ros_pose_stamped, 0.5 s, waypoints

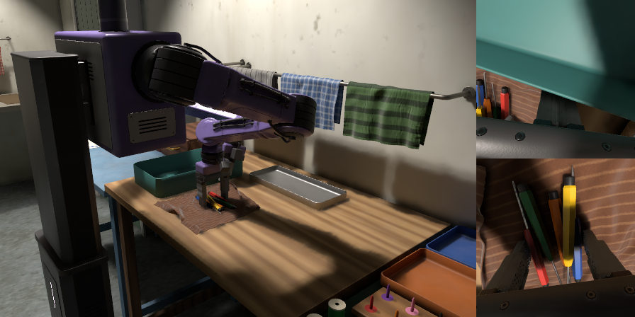R 323 23 18, 0 -1 -100, -100 0 0, 71. L 437 125 24, -30 0 -95, 95 -1 -30, 3. Base. Camera -330 -939 536, 58 75 -32, 79 -62 -1
right_pose: {position: {x: 0.3228, y: 0.0229, z: 0.0176}, orientation: {x: 0.706, y: -0.708, z: 0.002, w: 0.002}}
right_gripper: {position: 0.0706}
left_pose: {position: {x: 0.4367, y: 0.1253, z: 0.0244}, orientation: {x: -0.703, y: -0.694, z: 0.109, w: 0.109}}
left_gripper: {position: 0.0028}
base: {forward: 0.0000, left: 0.0000, turn_left: 0.000}

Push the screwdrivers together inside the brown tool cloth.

right_pose: {position: {x: 0.3188, y: 0.0230, z: 0.0173}, orientation: {x: 0.705, y: -0.709, z: 0.002, w: 0.002}}
right_gripper: {position: 0.0631}
left_pose: {position: {x: 0.4367, y: 0.1254, z: 0.0244}, orientation: {x: -0.703, y: -0.694, z: 0.110, w: 0.109}}
left_gripper: {position: 0.0042}
base: {forward: -0.0001, left: 0.0000, turn_left: 0.000}
